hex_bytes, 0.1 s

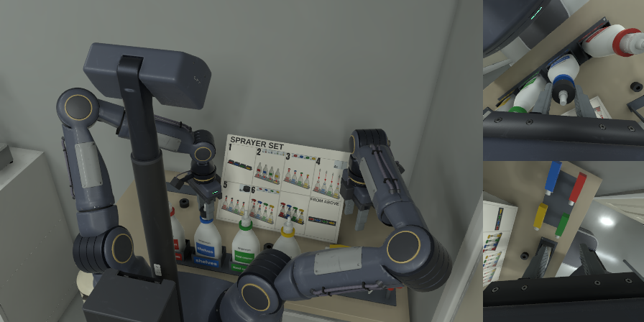R 284 753 832, 0 100 0, 23 0 -97, 52. L -108 835 954, 0 100 0, -57 0 82, 34. Base. Camera 1891, 0 57 82, 100 1 0

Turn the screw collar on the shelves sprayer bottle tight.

80080080080080080086A800800800800800800954800800800
